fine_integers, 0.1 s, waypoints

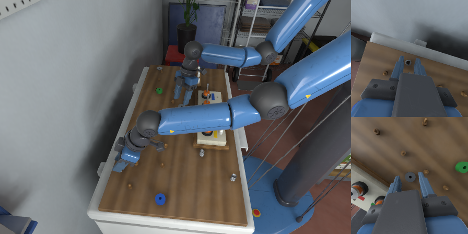R 571 -54 69, 16 18 -97, 75 -66 0, 48. L 755 306 59, 52 6 -85, 12 -99 0, 30. Base. Camera 541 684 654, 5 -72 -69, -100 -10 2
57079,-5406,6946,-27567,-12446,-3372,4834,75486,30610,5890,-29881,-1824,-8417,2985,0,0,0

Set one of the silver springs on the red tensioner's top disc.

57003,-5314,6874,-27567,-12445,-3372,4834,75486,30610,3890,-29922,-1687,-8363,2985,15,5,5
